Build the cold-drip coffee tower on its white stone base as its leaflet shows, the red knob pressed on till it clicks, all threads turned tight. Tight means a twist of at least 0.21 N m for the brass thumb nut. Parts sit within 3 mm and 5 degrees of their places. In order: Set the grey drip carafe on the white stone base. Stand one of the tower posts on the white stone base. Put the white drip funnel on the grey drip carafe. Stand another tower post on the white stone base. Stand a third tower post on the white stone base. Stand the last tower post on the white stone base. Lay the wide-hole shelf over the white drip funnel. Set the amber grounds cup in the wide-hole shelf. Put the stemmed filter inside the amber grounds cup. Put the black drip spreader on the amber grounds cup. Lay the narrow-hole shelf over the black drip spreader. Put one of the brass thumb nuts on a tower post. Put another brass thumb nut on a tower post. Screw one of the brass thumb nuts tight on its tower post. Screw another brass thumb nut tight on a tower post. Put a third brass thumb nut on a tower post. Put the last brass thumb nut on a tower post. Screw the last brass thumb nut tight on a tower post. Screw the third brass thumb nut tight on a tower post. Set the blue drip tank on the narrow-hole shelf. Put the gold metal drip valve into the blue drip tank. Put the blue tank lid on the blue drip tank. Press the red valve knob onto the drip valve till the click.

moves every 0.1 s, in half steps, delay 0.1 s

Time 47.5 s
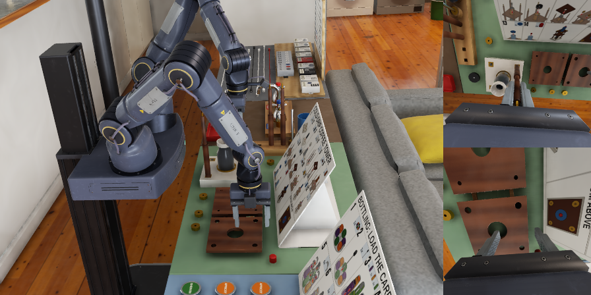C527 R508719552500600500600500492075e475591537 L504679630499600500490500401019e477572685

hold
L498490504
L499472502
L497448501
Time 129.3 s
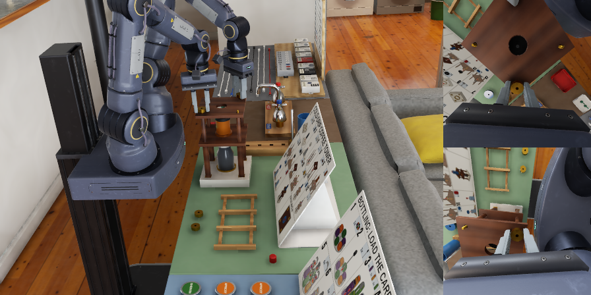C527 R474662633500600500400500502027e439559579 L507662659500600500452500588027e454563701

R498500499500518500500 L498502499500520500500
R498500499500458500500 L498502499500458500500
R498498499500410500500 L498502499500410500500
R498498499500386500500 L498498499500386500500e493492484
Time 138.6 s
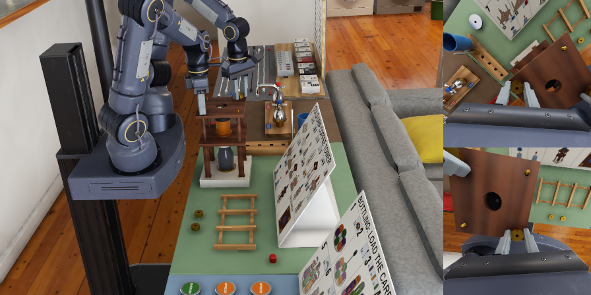C527 R474662633499600500502500400027e447561574 L507662659500600500415501448027e452562697

R496500498500620500500 L498498499499620502500
R498500499500620500500 L497500501499620502500
R498500499500622500500 L497500501500624500500
R498500499500620500500e487496511 L496500498500620500500
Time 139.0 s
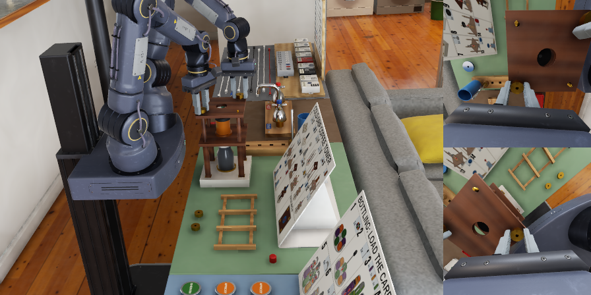C527 R474663633500600500426500433027e443560577 L507662659500600500405500531027e453563699

R496500498500620500500 L496500498500618500500
R498500499500620500500 L498500499500620500500
R497500501500614500510 L498500499499614502510
R497500501498572499508 L498500499500572500508
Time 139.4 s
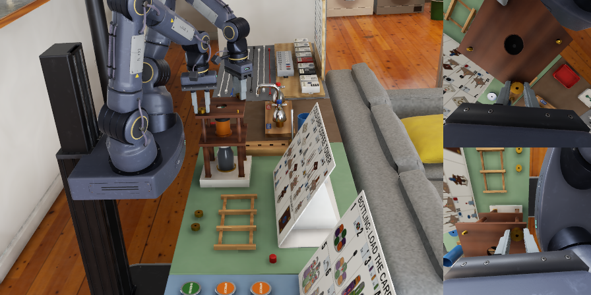C527 R474663633500600500401500512027e440559579 L507663659500600500460500592027e454563701

R496500498498520499500 L496500498500522500500
R496498498500456500500 L496498500500458500500
R498498499500408500500 L497498501500408500500
R498498499500384500500 L498498499500382500500
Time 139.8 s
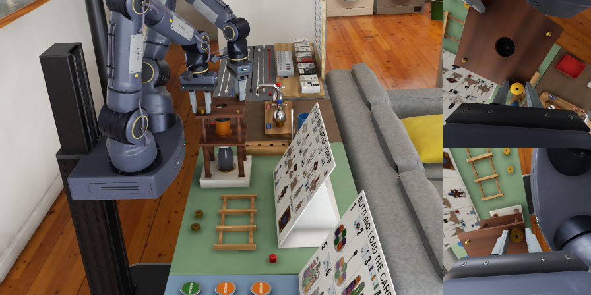C527 R474663633500600500401500512035e439559580 L506663659500600500461500592035e455564701

R498500499500382500500 L498498499500380500500
R498498499500380500500 L498498499501380498500
R496498498500378500500 L498498499501378498500
R496498498500378500500 L496500498500378500500
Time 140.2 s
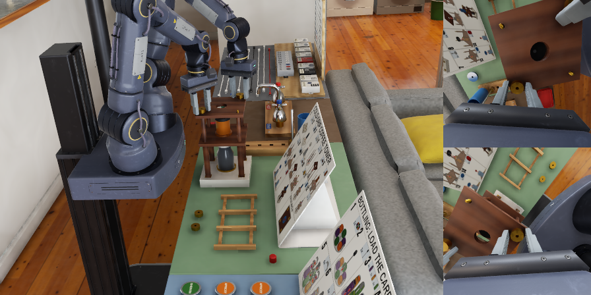C527 R474662633500600500425500434035e442559577 L507663659500600500405500532035e453563700

R498500499500378500500 L496498498500378500500
R498500499500378500500 L498498499500380500500e494494483
R497500501500378500500 L498498499500378500500
R498500499500382500500 L498500499500380500500
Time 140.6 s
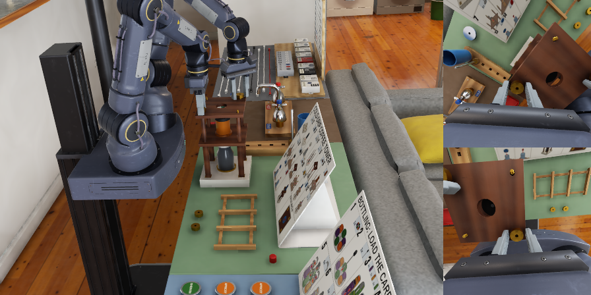C527 R474663633500600500502500400035e446561574 L507662659500600500414500449035e452562697

R498500499500380500500 L497500501502380501500
R498498499500380500500 L497498501500380500500
R498498499500378500500 L498498499500378500500
R497498501501380498500 L498498499500380500500
